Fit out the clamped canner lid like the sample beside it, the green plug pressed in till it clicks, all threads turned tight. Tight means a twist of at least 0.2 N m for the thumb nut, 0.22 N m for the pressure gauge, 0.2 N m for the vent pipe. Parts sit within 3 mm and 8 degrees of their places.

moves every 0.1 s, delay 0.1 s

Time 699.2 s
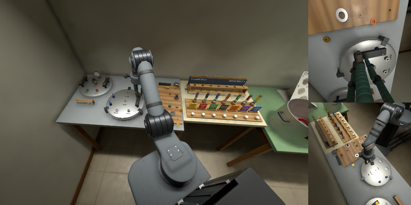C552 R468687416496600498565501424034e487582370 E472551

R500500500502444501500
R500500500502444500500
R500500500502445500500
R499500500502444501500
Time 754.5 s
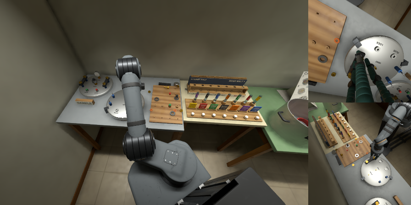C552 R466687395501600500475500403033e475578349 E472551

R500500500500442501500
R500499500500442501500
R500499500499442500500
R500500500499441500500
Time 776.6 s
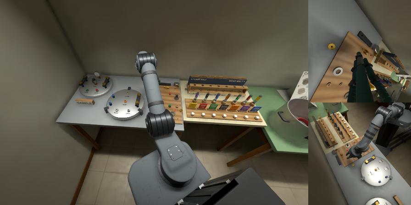C552 R511687449541584535502461592023e492591376 E472551

R519522513492476486500
R511518508495486492500
R504510504498493497500
R502505502500498499500
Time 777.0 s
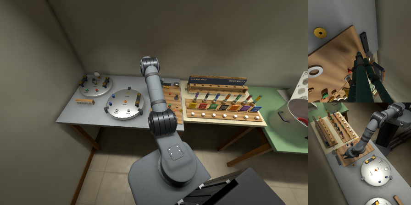C552 R517695453543582538474471592023e495598379 E472551

hold
R500500500500500500500
hold
hold
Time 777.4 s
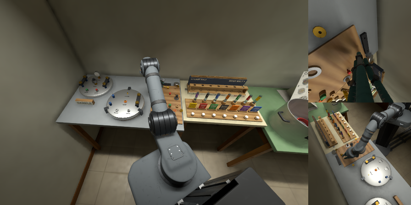C552 R517695453544582538473471592023e495599380 E472551

R505506501501498504500
R510511503502495508500
R513514505501496507500
R510515507
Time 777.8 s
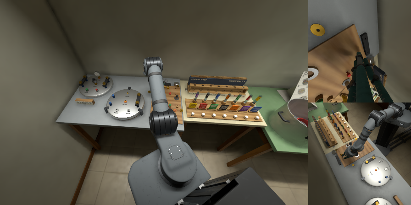C552 R520699454536584541471468590023e500598381 E472551

R507516509
R505515509
R504511506
R503508502
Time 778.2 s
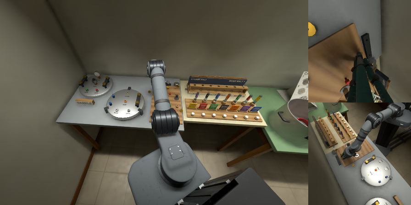C552 R523705457535584541471468590023e503603382 E472551

hold
hold
R499501501500500500488
hold
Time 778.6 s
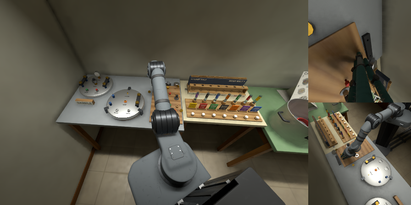C552 R523706458535584541471468590023e503605383 E472551

hold
hold
hold
hold
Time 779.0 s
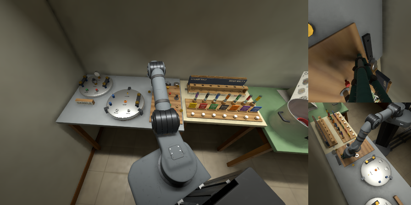C552 R523706458535584541471468590012e503606383 E472551

R500500500500500500494
R500500500500500500494
R500500500500500500494
hold
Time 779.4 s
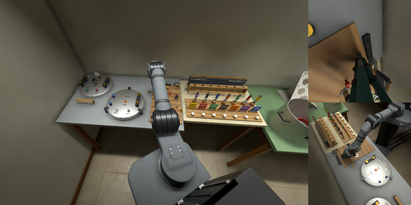C552 R523706458535584541471468590010e503605383 E472551

R500500500
hold
hold
hold
R500491500501503501500
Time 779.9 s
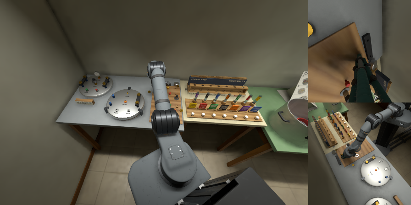C552 R523706458535584541471468590010e503605383 E472551

R500482499503509502500
R500480496508523506500
R499485492512536509500
R498488491515542510500e481504493
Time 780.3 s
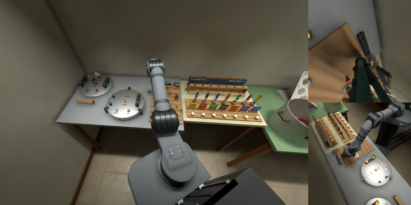C552 R523701457538584540488462592010e501602382 E472551

R498490490517543510500
R499490489518543509500
R499491489519542508500
R499492489520542507500
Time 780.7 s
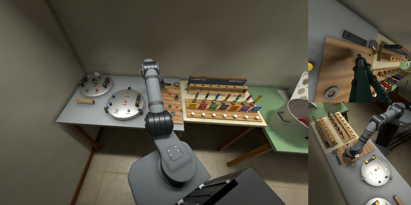C552 R523696453548581533548444568010e494604380 E472551

R498492489522542505500
R498492489523541505500
R498493489524540504500
R499493488525540503500
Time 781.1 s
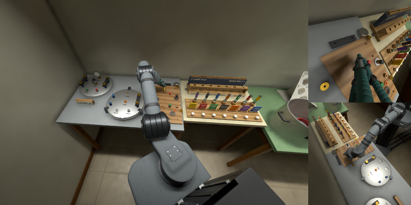C552 R522692447560577524579439499010e487610378 E472551

R498494488526539502500
R498496489526537502500
R498499490525534501500
R499505493517523500500
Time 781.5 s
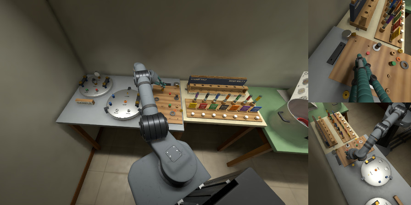C552 R521690443567572517566452442010e484616377 E472551

R500509497509512499500
R500508500504505500500
R500504500
hold
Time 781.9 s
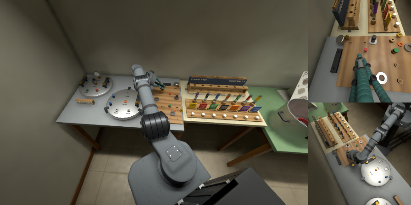C552 R521693441571569513549464421010e483624377 E472551

hold
hold
hold
Re501496502
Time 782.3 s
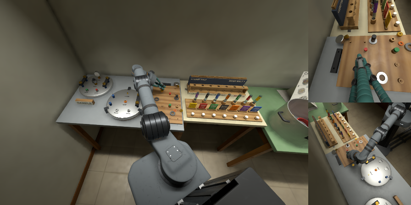C552 R520693441571570513550464421010e483624377 E472551

Re503490505
Re505488507
Re508490507
Re509493506
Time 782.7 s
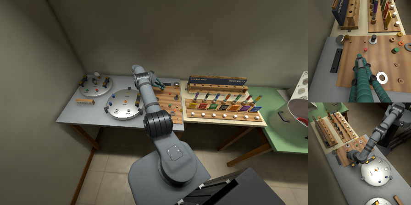C552 R520693441571569513550464421010e484620379 E472551

Re510496506
Re510496506
Re510496506
Re523504507
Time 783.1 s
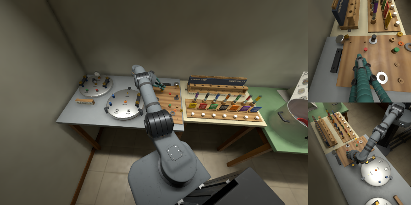C552 R520693441571570513550464421010e484620379 E472551

Re525511506
R503501499e524516501
R503500498e516521498
Re508522497
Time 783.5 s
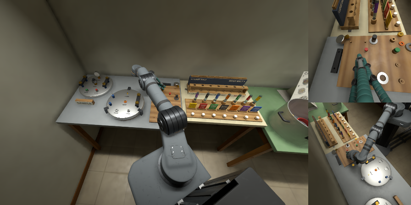C552 R520693441570570513550464421010e491626380 E472551

R498499499500500499500e502520497
R501502500e499519499
R502507502499500497500
R500511500498500495500
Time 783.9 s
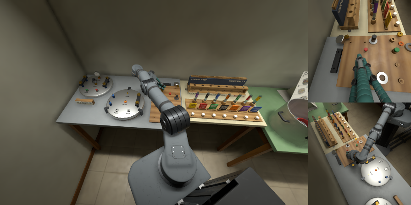C552 R521694442571569512549463421010e490633380 E472551

R497510498499499495500
R499508497e490504498
R503506499e494500499
R501506500e496501498
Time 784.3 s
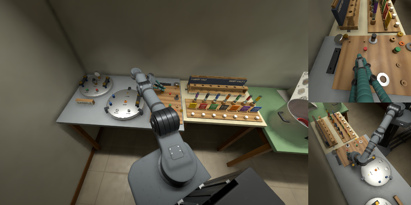C552 R521698441574566512547460422010e485636379 E472551

hold
hold
hold
hold
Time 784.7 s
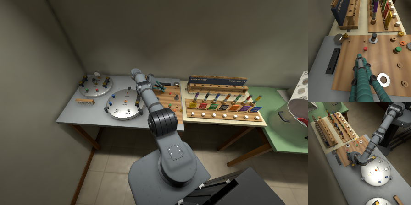C552 R521698441575566512548460422010e485636378 E472551

Re504506500
R500501500500500500512e506510499
Re505508499
hold
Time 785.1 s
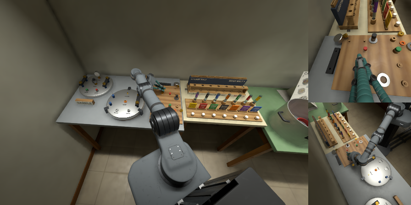C552 R520699441575566512548460422012e486638378 E472551

hold
hold
hold
R500500500
hold
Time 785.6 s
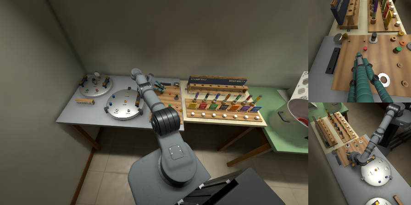C552 R521699441574566512548460422022e487638378 E472551

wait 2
R493491500e490490500
R486483499e489478502
R484482499497498503500
R491487499493496506505
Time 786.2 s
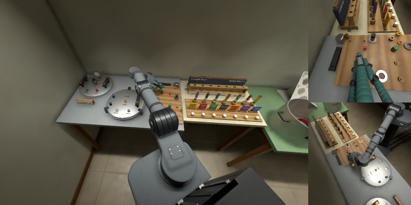C552 R517694441574566512548460422022e485634378 E472551

R498491500489492511500e523463507
R498493499486487515510
R501493499483484520500
R500494499481480523506
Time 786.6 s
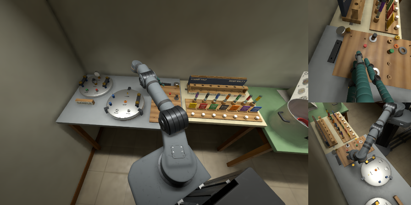C552 R515690440557582508569458442032e495616381 E472551

R501494500483478525500
R502496500486477525500
R504498501489480522500
R502501501492483518500
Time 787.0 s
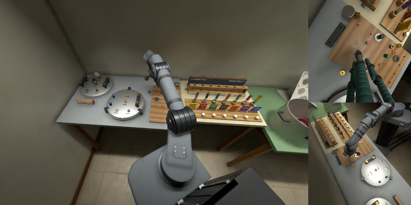C552 R515688440524597502594477476036e511605383 E472551

R500505501495487514500
R501509500497491510500
R501508500499495506500
R501505501500497503500
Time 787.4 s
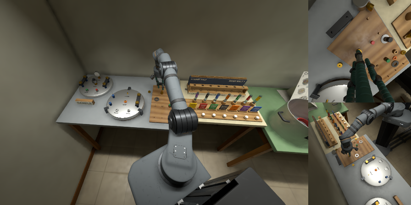C552 R516691440509600499599491490036e518606384 E472551

hold
hold
R500502500
R500509499
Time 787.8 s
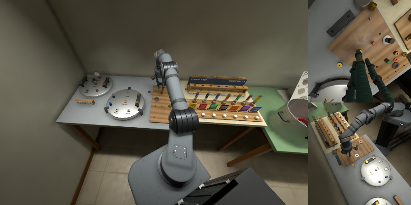C552 R516692440508600500599492492036e520606384 E472551

R500516498
R500520499
R501521500
R502521500
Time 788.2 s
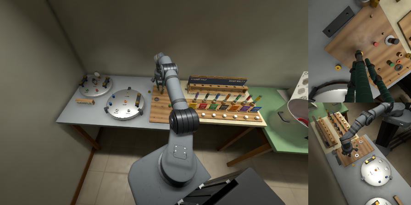C552 R516698440508600499599492492036e520609384 E472551

R502519500500500500500
R501515500
R501511500e502510500
hold
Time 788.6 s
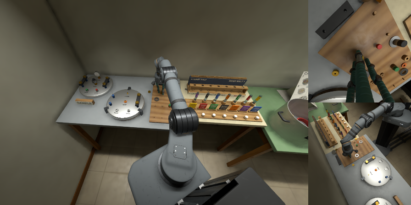C552 R517706440508600499599492492036e520616385 E472551

hold
hold
R499500501500500500489
hold
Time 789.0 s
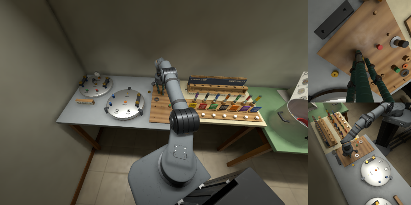C552 R517707440508600499599492492036e520616385 E472551

R500500500
hold
hold
hold
R500500500500500500487
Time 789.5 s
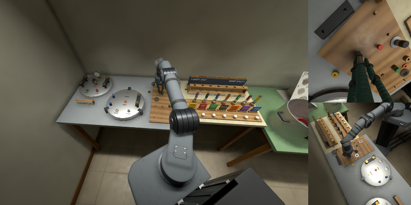C552 R517707440508600499599492492027e520616385 E472551

hold
hold
hold
hold
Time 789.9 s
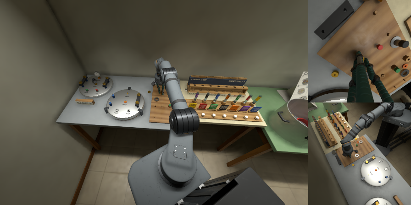C552 R517707440508600499599492492027e520616385 E472551

hold
hold
hold
hold
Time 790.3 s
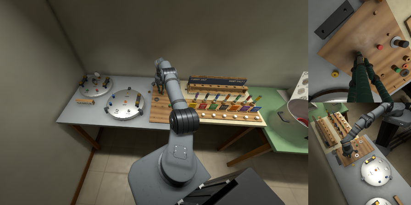C552 R517707440508600499599492492026e520616385 E472551

hold
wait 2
R499488500500497500500
R496476499499491500500
R485468494499478501500
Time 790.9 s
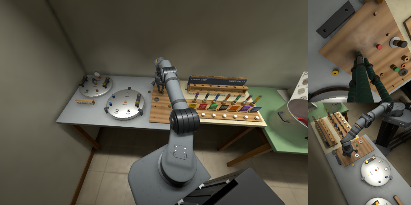C552 R517704440508600500600492496026e520615384 E472551

R472468487498466502500
R461470483497458502500
R456474481497454502500e481478488
R452479480497452503500
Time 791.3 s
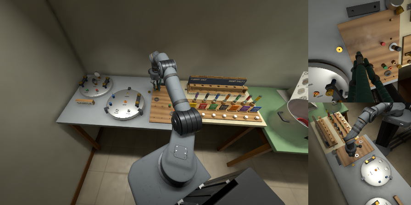C552 R504691435505600501589495546026e517602381 E472551

R452481479498451503500
R452483480499450502500
R451485480499450502500
R450487480499450502500
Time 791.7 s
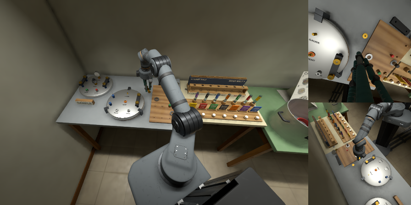C552 R483682426501600501535498594025e507593375 E472551

R451488480500451502500
R450490479501451502500e476496487
R449492479502451502500e475499487
R450496479502451502500
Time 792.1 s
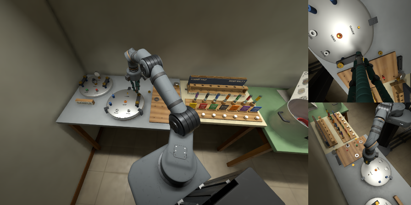C552 R462678417498600502463498593025e497590369 E472551

R452500480502453502500
R457507483503456502500
R466513486503463502500
R481517492502476501500
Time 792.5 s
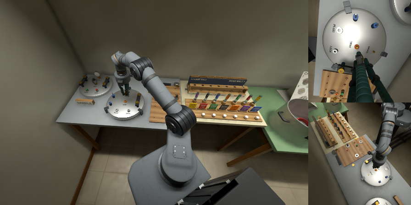C552 R442679409494600502413494549025e486590365 E472551

R494518498501488501500
R499513500
R500505500500499500500
R500501500
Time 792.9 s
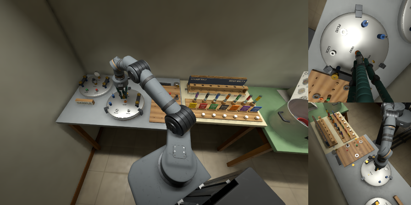C552 R439685408493600502406492534025e482594364 E472551

hold
hold
hold
hold
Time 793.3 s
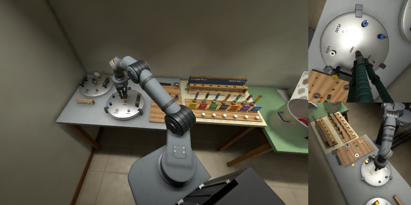C552 R439686408493600502406493534025e482594364 E472551

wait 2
R501507499500500499500
R502514499
R501516499500500499500
R501513499500500499500
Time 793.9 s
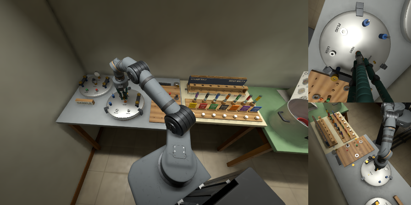C552 R439688408494600502406494534025e481595365 E472551

R500506499
hold
R500500500
hold
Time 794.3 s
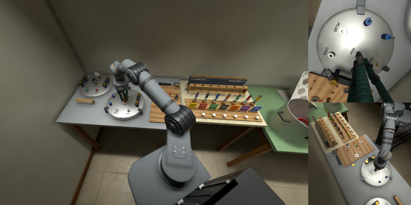C552 R439692407495600502406494534025e481597365 E472551

hold
hold
R500502500
R500505500
R500508500
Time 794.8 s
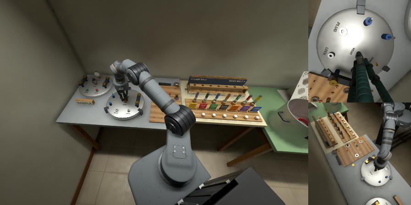C552 R439692407495600502406494534025e481598365 E472551

R499508500e501509500
R500506500e501507500
R501502500
hold
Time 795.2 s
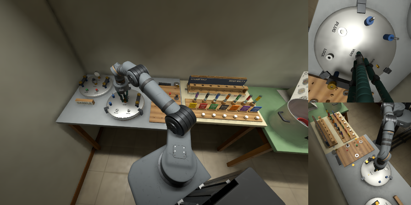C552 R439695407495600502406495534026e480600365 E472551

hold
R501501500499524501500
R500500500498548502500
R500500500497558502500
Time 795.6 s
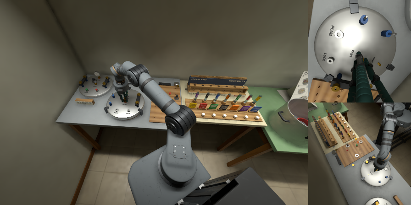C552 R439695407495600503416494555025e481600365 E472551

R500500500496559502500e502505501
R500500500496558502500
R501500500497558503500
R501500500497559502500
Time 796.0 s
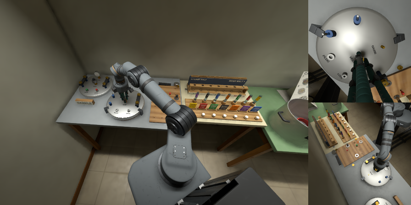C552 R439695407495600502487497599025e481601365 E472551

R501500500497559502500
R500500500497559502500
R501500500496559502500e502504501
R501501500496559502500
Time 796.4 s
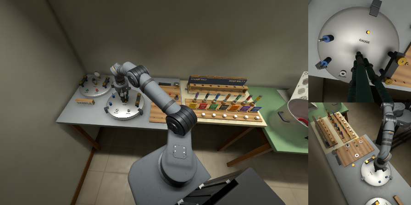C552 R439695407495600503575502566025e481601365 E472551

R501501500497559502500
R501501500497559502500e503505500
R501501500496559502500
R501501500496559502500
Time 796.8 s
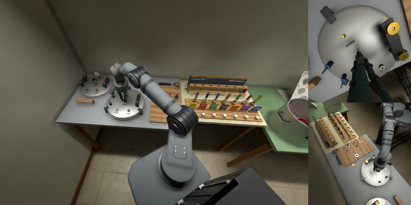C552 R439695407495600503599505485025e482603365 E472551

R500501500497559502500
R500500500497559502500e502506500
R501500500496558502500
R501500500496558503500
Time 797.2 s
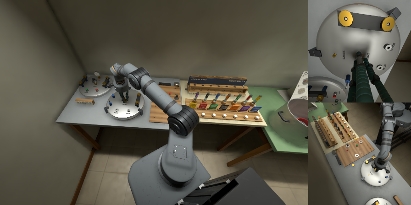C552 R439695407496600503553505415025e482605365 E472551

R500500500497559503500
R500500500497559503500
R500500500496559503500e502506502
R500500500496559503500
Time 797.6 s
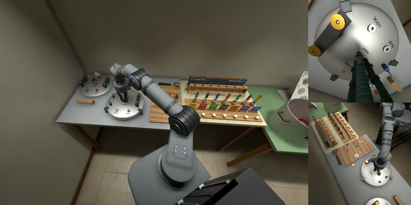C552 R439695407495600503479502402025e482605365 E472551

R500500500497555502500
R500500500498534502500
R500500500499512501500
R500500500499502501500
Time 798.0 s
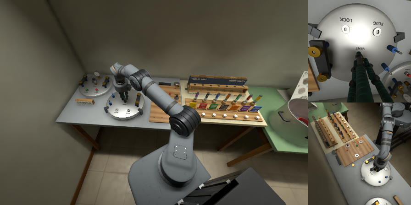C552 R439695407495600503425498433025e483607364 E472551

hold
R500500500500500500510
R500500500500500500508
hold
